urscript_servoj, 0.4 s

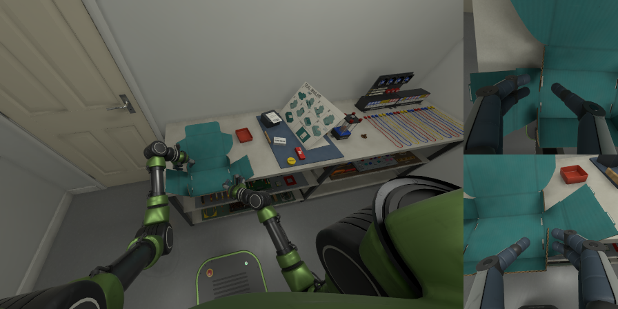R joints -10 -22 120 44 -49 64, 499 -105 103, 81 1 -58, 1 -100 1, 34, tips 0 -26 146, 12 25 147, -12 25 147. L joints 0 21 89 42 -95 93, 635 139 112, 23 -4 -97, -3 -100 3, 33, tips 0 26 145, 12 -25 146, -12 -25 146. Torso joints 644. Base. Head -12 52. Camera 106 -16 843, 60 -13 -79, -21 -98 0
servoj([-0.1821, -0.3793, 2.0883, 0.7706, -0.8578, 1.1137]) # right
rq_move(186) # right
set_thumb([0.000, -0.026, 0.146]) # right
set_index([0.012, 0.025, 0.147]) # right
set_middle([-0.012, 0.025, 0.147]) # right
servoj([-0.0066, 0.3663, 1.5447, 0.7374, -1.6656, 1.6288]) # left
rq_move(188) # left
set_thumb([0.000, 0.026, 0.145]) # left
set_index([0.012, -0.025, 0.146]) # left
set_middle([-0.012, -0.025, 0.146]) # left
set_torso([0.644])
set_base([0.000, 0.000, 0.0000])
set_head([-0.2085, 0.9061])

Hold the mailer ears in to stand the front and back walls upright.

servoj([-0.1767, -0.3775, 2.0794, 0.7724, -0.8476, 1.1272]) # right
rq_move(206) # right
set_thumb([0.000, -0.021, 0.146]) # right
set_index([0.012, 0.019, 0.147]) # right
set_middle([-0.012, 0.020, 0.147]) # right
servoj([-0.0030, 0.3683, 1.5288, 0.7459, -1.6577, 1.6208]) # left
rq_move(203) # left
set_thumb([0.000, 0.022, 0.145]) # left
set_index([0.012, -0.021, 0.146]) # left
set_middle([-0.012, -0.021, 0.146]) # left
set_base([0.000, 0.000, 0.0001])
set_head([-0.2060, 0.9070])
